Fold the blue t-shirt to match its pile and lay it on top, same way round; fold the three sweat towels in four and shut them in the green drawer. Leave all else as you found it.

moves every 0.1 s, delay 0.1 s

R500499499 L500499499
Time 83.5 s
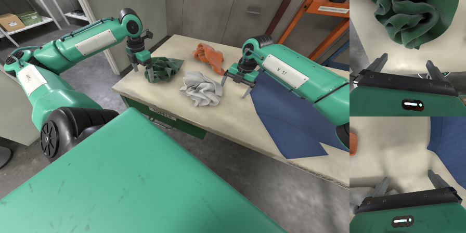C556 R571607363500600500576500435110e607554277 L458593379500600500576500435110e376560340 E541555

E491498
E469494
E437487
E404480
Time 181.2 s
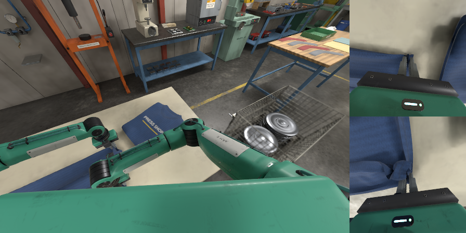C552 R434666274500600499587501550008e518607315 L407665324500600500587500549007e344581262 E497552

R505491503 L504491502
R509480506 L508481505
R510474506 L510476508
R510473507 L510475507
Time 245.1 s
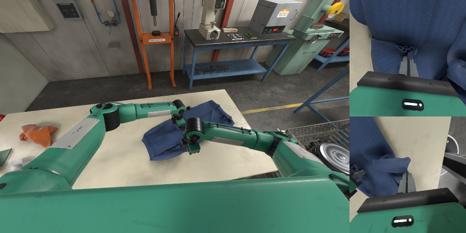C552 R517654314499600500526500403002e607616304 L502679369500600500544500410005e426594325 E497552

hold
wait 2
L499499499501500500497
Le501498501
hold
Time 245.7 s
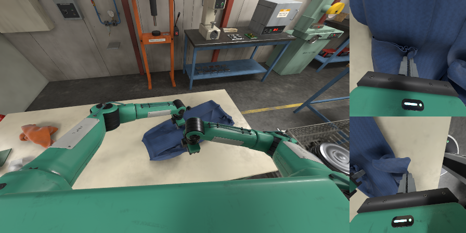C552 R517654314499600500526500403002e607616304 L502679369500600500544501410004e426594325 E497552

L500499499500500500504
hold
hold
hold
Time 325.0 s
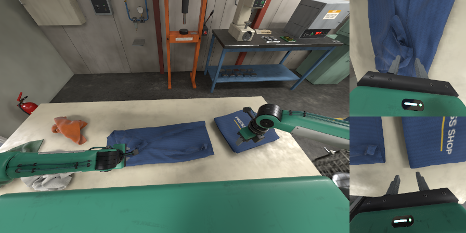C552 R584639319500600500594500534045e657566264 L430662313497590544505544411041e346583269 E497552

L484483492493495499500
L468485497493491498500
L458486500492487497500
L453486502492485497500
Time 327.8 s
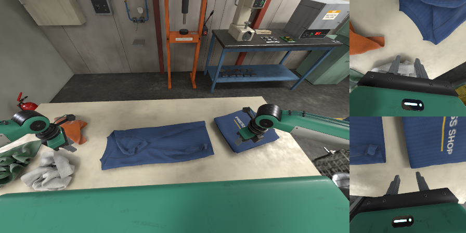C552 R583639319500600500594500534045e657566265 L369639312500600500566500425041e336556230 E497552

R496500500500499500500 B501496497
R493500499 B501495497
R492499499500499501500 L500499499 B501495496
R491499500500499501500 B501494495
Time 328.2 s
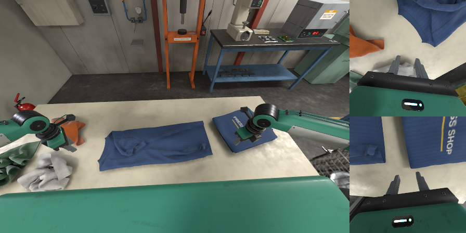C552 R581639319500600500594500535045e656568267 L369639312500600500566500425041e336556230 E497552

R490499501500499500500 B501493495
R489500501500499500500 B501493495
R488500500500499500500 B502492494
R487499500500498500500 B502491493
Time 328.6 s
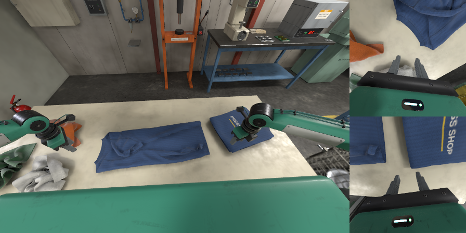C552 R576639320500600500593500537045e654570271 L369639313500600500566500425041e335556230 E497552

R486500501e494505515 B502490493
R485500500500499500500 B502490493
R484499500501498500500 B502489492
R483500500500498500500 B502489491
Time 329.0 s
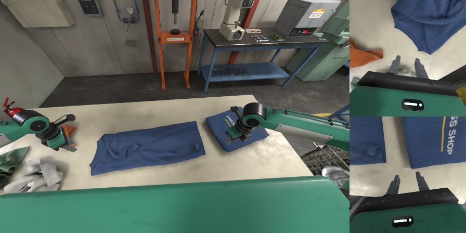C552 R570639320500600500592500539045e652573277 L369639313500600500566500425041e335556230 E497552

R483500500500498500500 B502488491
R482499500500498500500 B502488491
R481499500500498500500 B503487490
R480500500500498501500 B503487490
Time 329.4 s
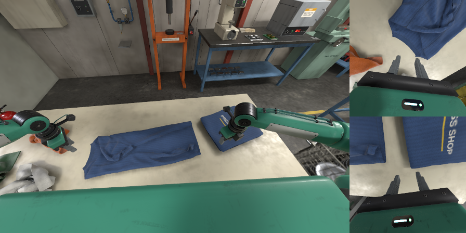C552 R562639321500600500591500542045e648577285 L369639312500600500566500425041e336556230 E497552

R479500500500498501500 B503486490
R479499500500498500500 B503486489
R479499500500498500500 B503485489
R478499499500498500500 B503485489
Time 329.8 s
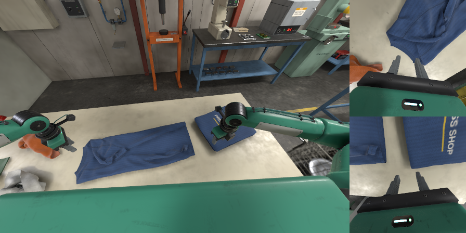C552 R553639321500600500590500544045e641582293 L369639312500600500566500425041e336556230 E497552

R477499499501498500500 B503485489
R477500499501497500500e481506521 B503484488
R477500499 B503484488
R476499498500498500500 B503484488
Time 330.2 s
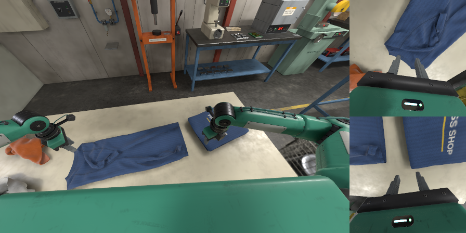C552 R542639321500600500588500548045e633586302 L369639312500600500566500425041e336556230 E497552

R476499498500497500500 B503483488
R476499498500497501500 B503483488
R476500498500498501500 B503483487
R475500498500498500500 B503483487
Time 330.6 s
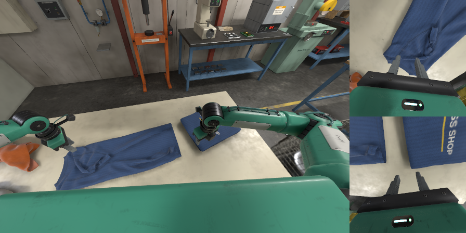C552 R531639320500600500586500551045e624589310 L369639312500600500566500425041e336556230 E497552

R475499497500497500500 B503483487
R476499497500497500500 B503484488
R475499496500498500500 B503484488
R475500496500498501500 B504483487
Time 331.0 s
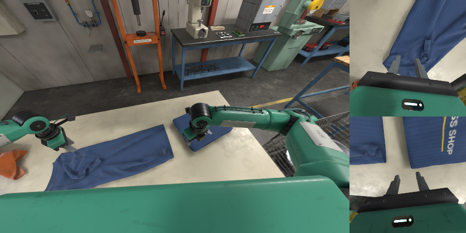C552 R520639320500600500584500554045e612593317 L369639312500600500566500425041e336556230 E497552

R476500496500497501500 B504483487
R478500496500497500500 B503483488
R477499496500497500500 B503484488
R476499495e475501511 B503484488
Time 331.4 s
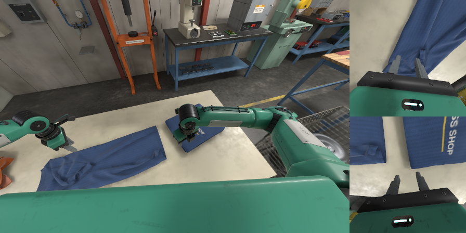C552 R509639318500600500582500558045e601596322 L369639312500600500566500425041e336556229 E497552

R476499495500498500500 B503484488
R478499496500497500500 B503484488
R479499495 B503485488
R479499495501498501500 B503485489
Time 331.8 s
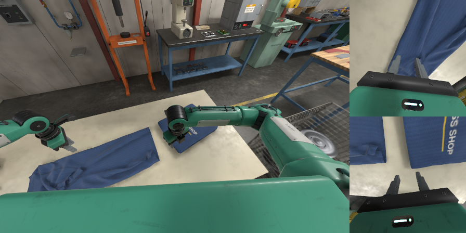C552 R498639317501600499580500561045e590596327 L369640312500600500566500425041e336556230 E497552

R478499495501497501500 B503485489
R479499495 B503486490
R481499495500498500500 B502486490
R481499494500498500500 B502486490
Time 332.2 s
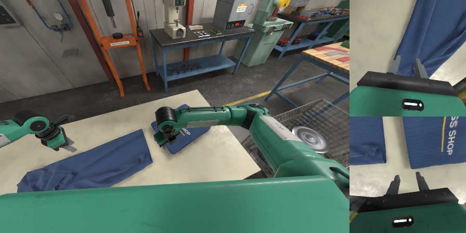C552 R488639315500600500578500563045e579598329 L369639312500600500566500425041e336556230 E497552

R483499494500498500500 B503487490
R484500495500498500500 B503488491
R483500496500498500500 B502488491
R484499495 B502489492
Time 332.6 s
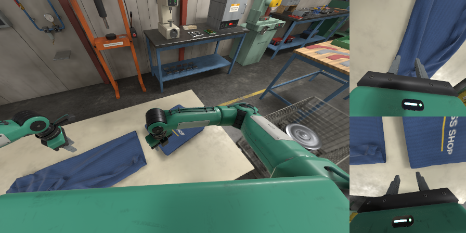C552 R480639313500600500576500565045e570598330 L369639312500600500566500425041e336556230 E497552

R486499494500499501500 B502490492
R486499495500498501500 B502490492
R487499496 B502490493
R489499496500499500500 B502491494
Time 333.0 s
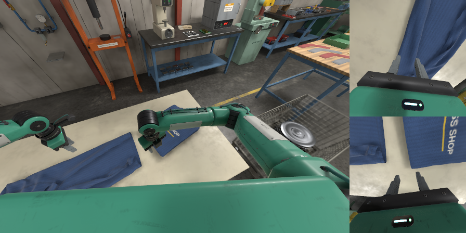C552 R473639311500600500574500567045e563599330 L370639312500600500566500425041e336556230 E497552

R490499496500499500500 B502492494
R490499496500498500500 B501493494
R491499496 B501494495
R492499496 B501494496
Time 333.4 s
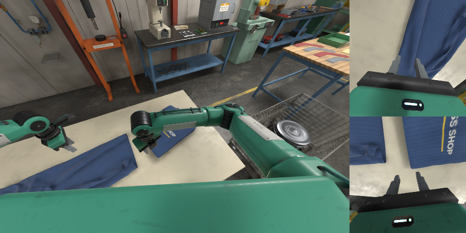C552 R468639309500600500573500569045e557599330 L370639312500600500566500425041e336556230 E497552

R493499497 B501494496
R495500498500499501500 B501495496
R496499497 B501497497
R497499497 B501498498
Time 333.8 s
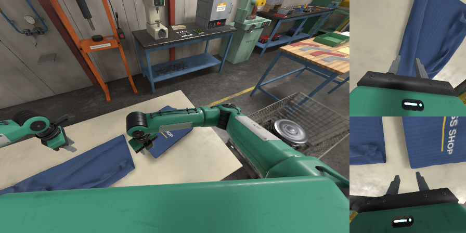C552 R465639309500600500572500570045e554599330 L370639312500600500566500425041e336556230 E497552

R497499498 B500498499
B500498499
R501499499
hold
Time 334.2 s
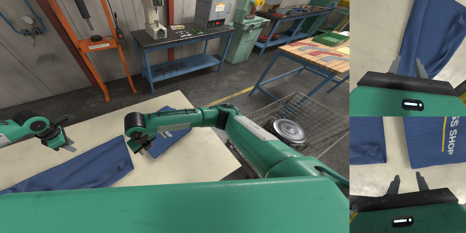C552 R463639308500600500572501570045e553599330 L370640312500600500566500425041e336556230 E497552

hold
hold
hold
R501499499
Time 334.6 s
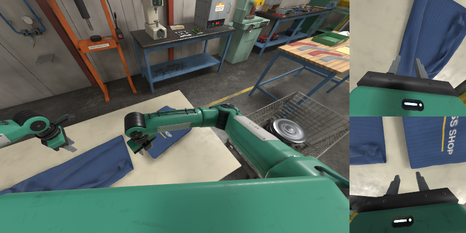C552 R463639308500600500572501570045e553599330 L370640312500600500566500425041e336556230 E497552

hold
hold
R494504496500501500507 L509503505500492500511
R486508493500503500500 L517508510500485500500
R484510493500504500500 L519510513500482500500
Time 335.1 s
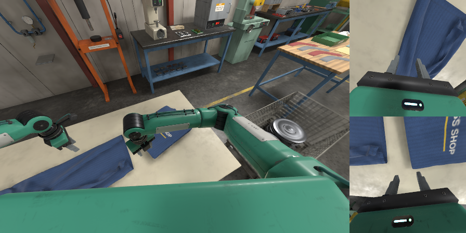C552 R461641307500600499573501569052e551600330 L372641314500600500572500431052e336557232 E497552

R484510492500504500500 L519510513500482500500
R484510491500503500500 L520509512500482500500
R484510492501503500500 L520509512500482500500
R484509492501503501500 L519509512500482500500
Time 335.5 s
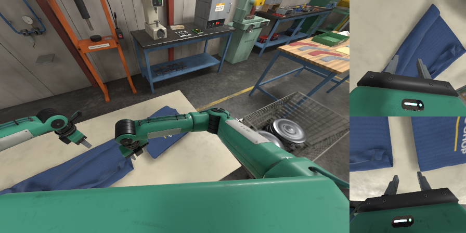C552 R453646304500600499576500565052e544602327 L380645320500600500588500453052e337561241 E497552

R484510492500504501500 L519510512500482500500
R485510492500504500500 L520510512501482500500
R484509492500503500500 L520509512501482500500
R484509492500503500500 L519509512500482500500
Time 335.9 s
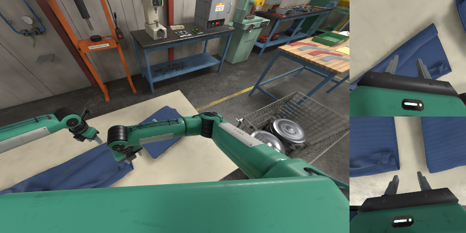C552 R446650301500600500580500560052e537605323 L388650326500600500598500479052e338566251 E497552

R484510492500503500500 L519509512500482500500
R484510493500504501500 L519509512500482500500e508508524
R485510493501504501500 L519509512500482500500e508509522
R487510493501503500500 L517510512500482500500e509511521
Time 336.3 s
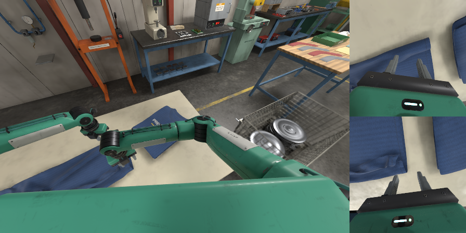C552 R438655298500600500583500556052e530607320 L396655332500600500600500507052e341570261 E497552

R489512494500502500500 L515512511500482500500
R492513495 L513513510501482500500
R494513496500501500500 L511514509500482500500
R494513497500502500500 L511513509500483500500
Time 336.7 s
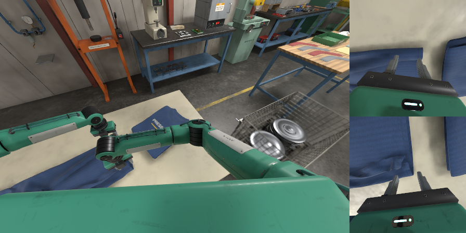C552 R434661296500600500584500554052e525610316 L402661337500600500594500535052e345575269 E497552

R494513497 L510512509500484500500
R496508497 L506507505501490500500
hold
hold
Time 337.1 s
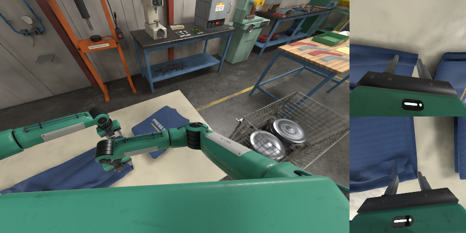C552 R431665294500600500585500552052e522611313 L405665340500600500586500552052e348579273 E497552

L501499499
hold
hold
R501499500 L501498499
R502499500
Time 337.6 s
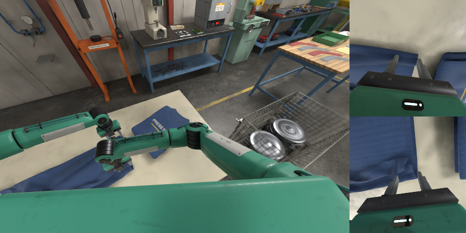C552 R431665295500600500585500552052e522611313 L405665340500600500586499551052e348580273 E497552

hold
hold
hold
R500502498 L500501500
R500506498e499499500 L500504499
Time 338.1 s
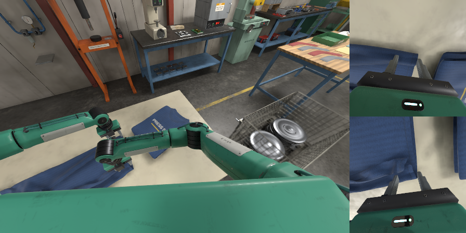C552 R431665295500600500585500552052e523611314 L405665340500600500586499551052e348579273 E497552

R501507497 L500506499
R500506497 L499506499
R500507497 L499505499
R501507497 L499505499
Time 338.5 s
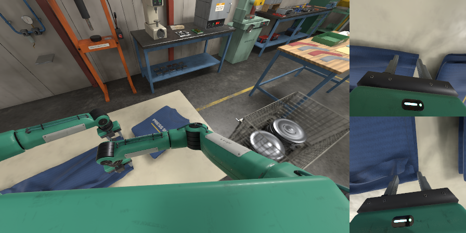C552 R431669294500600500585500552052e522612313 L405668340500600500586500551052e348580273 E497552

R501507497 L499505499
R500507497 L499505499
R500506497 L499505499
R500506497 L500505499
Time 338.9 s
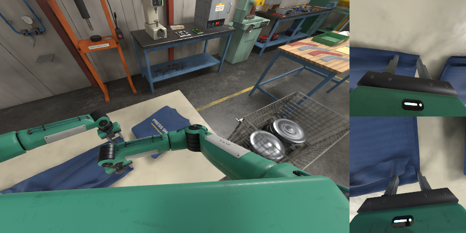C552 R431672293500600500585500552052e522613312 L404671340500600500586499551052e348581273 E497552

L500503499
R501502499
hold
hold
R501502499500501500497 L500501499500500500497
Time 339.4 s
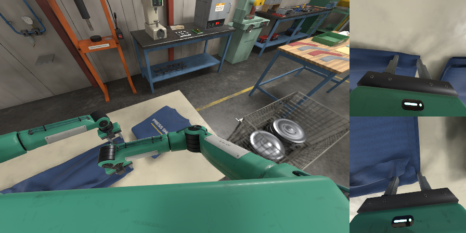C552 R430673293500600500585500552052e521614311 L403672340500600500586500551051e348582274 E497552

R501501499
R501501499501500500497 L499501499500500500497
R500501499 L499500498
R500501499500500500497 L499501498500500500497
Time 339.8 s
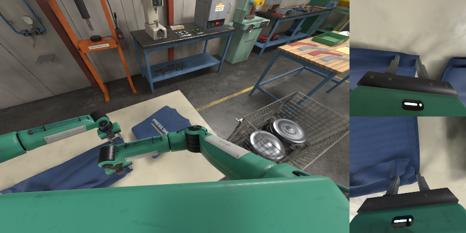C552 R430673293500600500586500552047e522614311 L403671340500600500586500551046e348582273 E497552

R500501499 L499501498
R500501499500500500497 L499501498500500501497
R499501498 L499501498
R499501498500500500497e496495501 L499501498500499500497
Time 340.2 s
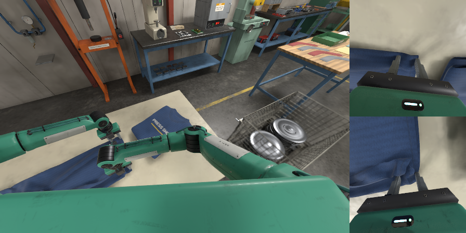C552 R430673292500600500585500552041e521614311 L403671340500600500586500551041e348582273 E497552

Re496492504 L499501498
R500501499500500500497e496492504 L499501498500500500497
R499501499e496493504 L499501498
R500501499500500500497 L498501497500500500497
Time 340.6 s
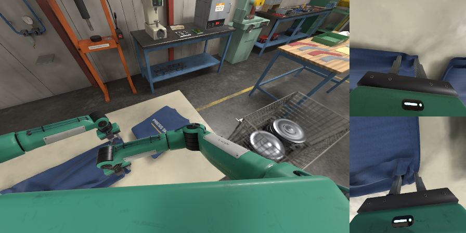C552 R429673292500600500586500552035e520612312 L402672340500600500586500552036e348581273 E497552

R501501499
R501501499500500500497 L499501498500500500497
L499501498
R502501500500500500497 L499501498500500500497
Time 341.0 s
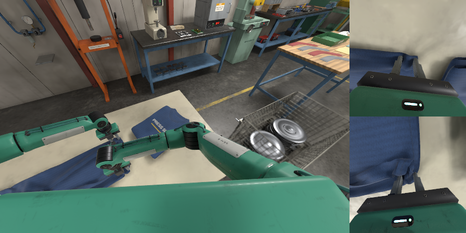C552 R429673292500600500585500552030e519610313 L401671339500600500586499552030e347581272 E497552

L499501497
R501501499501500500497 L499500497500500501497
L498501498
R502501500500500500497 L499501498500500500497
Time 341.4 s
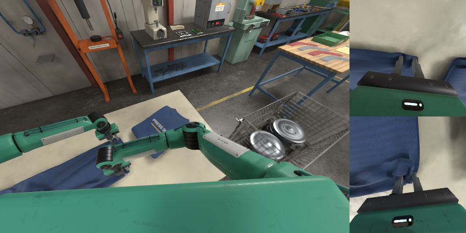C552 R429673292500600500585500552025e519610313 L401671339500600500586500551025e347581271 E497552

L499500498
R501502499500500499497 L499501498500500500497
L499501498
R502501500500500500497 L499501498499500500497
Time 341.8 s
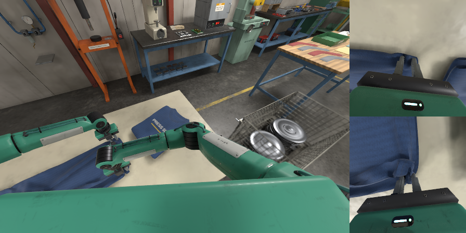C552 R429673292500600500585500552019e519610313 L400671339500600501586499551021e347581271 E497552

L499501498
R501502500500500500497 L499500498500500501497
L498501497
R501501499500500500497e498496502 L499501498500500500497
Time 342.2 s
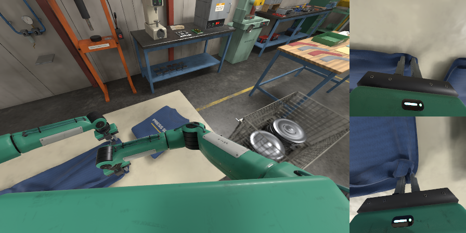C552 R429673292500600500585500552015e519610313 L400671338500600500586500551017e347581271 E497552

Re497493503 L499501498
R501501500500501500497 L499501498500500500497
hold
R502501499500500500497
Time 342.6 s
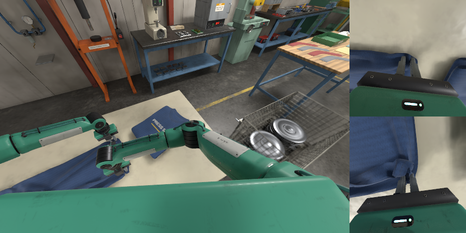C552 R428673292499600500586501552011e519609314 L399672338501600500586499551014e346580270 E497552

hold
R502501500501500499497 L500501499500500501495
hold
L500501499500500500497
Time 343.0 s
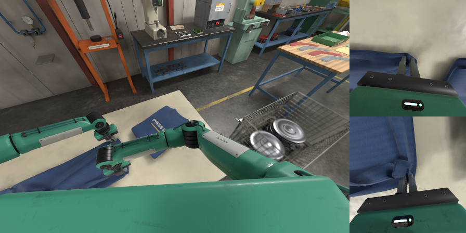C552 R428673292500600500586500552006e519609314 L399672338500600500586500551010e346580270 E497552

hold
R502501499500500500497
hold
R502501500500500500504 L500501498500500501497
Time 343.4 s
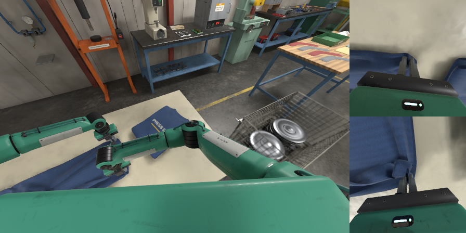C552 R429673292500600500586500552006e519609314 L399672338501600500586499551009e347580270 E497552

hold
hold
R505491501 L504492501
R509480503 L508483503
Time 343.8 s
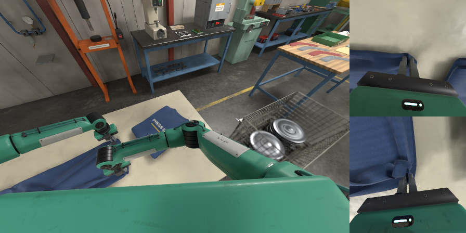C552 R429672292500600500586500552006e520608315 L400670338500600500586500551007e347580270 E497552

R511475504 L511478504
R511475504 L511477503500499500500e501494506
R512476504500499500500 L511477504e501492507
R514477504 L511478504500499500500
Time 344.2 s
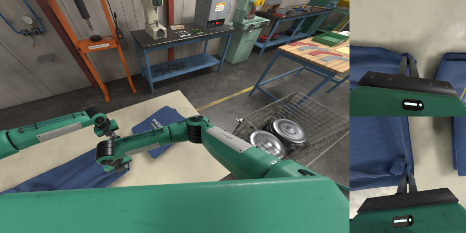C552 R433662294499600500586500552006e523605318 L404662340500600500585500552007e347578272 E497552

R515478504500498499500e510488511 L512478503500498500500
R515479505e510488511 L513478503
R515478505500498500500 L512478503500498500500
R516478505 L512478503
